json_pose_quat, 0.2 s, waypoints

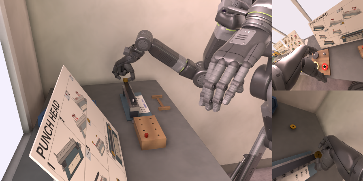R 287 -572 81, 0 0 -100, 36 -93 0, 21, tips 7 20 108, 17 69 108, 7 44 74, -10 40 66, -21 39 60. L 408 27 261, 0 0 -100, -100 0 0, 96, tips 15 12 123, 21 -106 124, 4 -106 125, -13 -107 122, -28 -104 102. Base. Camera 810 283 462, -52 -75 -40, -82 58 -1
{"right": {"position": [0.287, -0.572, 0.081], "rotation": [0.002, -0.983, -0.186, -0.001], "gripper": 0.021, "thumb": [0.007, 0.020, 0.108], "index": [0.017, 0.069, 0.108], "middle": [0.007, 0.044, 0.074], "ring": [-0.010, 0.040, 0.066], "little": [-0.021, 0.039, 0.060]}, "left": {"position": [0.408, 0.027, 0.261], "rotation": [0.002, -0.707, 0.707, -0.001], "gripper": 0.096, "thumb": [0.015, 0.012, 0.123], "index": [0.021, -0.106, 0.124], "middle": [0.004, -0.106, 0.125], "ring": [-0.013, -0.107, 0.122], "little": [-0.028, -0.104, 0.102]}, "base": [0.000, 0.000, 0.000]}

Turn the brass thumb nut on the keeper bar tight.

{"right": {"position": [0.287, -0.549, 0.078], "rotation": [0.002, -0.979, -0.203, -0.001], "gripper": 0.017, "thumb": [0.021, 0.025, 0.105], "index": [0.017, 0.069, 0.107], "ring": [-0.010, 0.040, 0.065], "little": [-0.021, 0.039, 0.059]}, "left": {"position": [0.414, 0.026, 0.258], "rotation": [0.000, -0.707, 0.707, 0.001]}, "base": [0.001, 0.000, 0.004]}
